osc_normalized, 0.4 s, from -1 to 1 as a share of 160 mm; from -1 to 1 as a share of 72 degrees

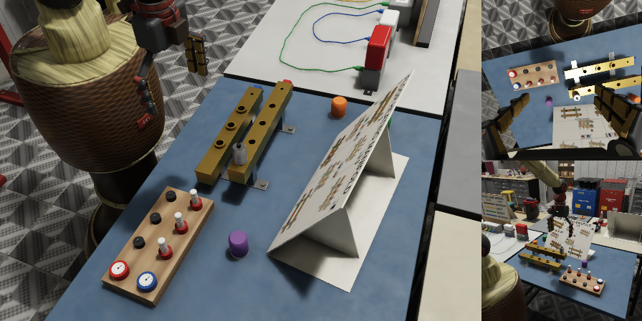R 483 -122 323, 0 0 -100, 0 100 0, 132. Base. Camera 1002 -612 859, -42 54 -73, 84 54 -8

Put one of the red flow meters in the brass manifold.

[0.066, -0.104, -0.316, 0.003, -0.003, 0.046, -0.39, 0.000, -0.002, 0.000]
